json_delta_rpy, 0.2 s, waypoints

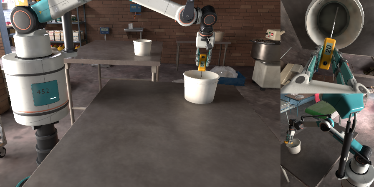R 528 721 199, -26 34 -90, -80 -60 0, 37. Camera 1251 -258 466, -74 57 -36, 61 79 1

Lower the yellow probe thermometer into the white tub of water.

{"arm": {"position": {"x": 7.5, "y": -10.0, "z": -35.1}, "rotation": {"roll": 2.8, "pitch": 2.2, "yaw": 0.0}, "grip": 0.23}}
